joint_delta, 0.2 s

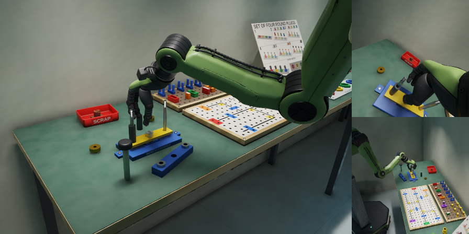R joints 5 21 106 -77 38, 507 -315 853, 5 1 -100, 84 -54 3, 33, tips 15 23 125, 24 71 126, 7 70 126, -10 41 65. Torso joints 747. Base. Camera 208 303 1174, 28 -86 -42, -95 -32 2

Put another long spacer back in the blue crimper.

R506537462499566499t500500499i500500500m500500500r500500501 B500500500
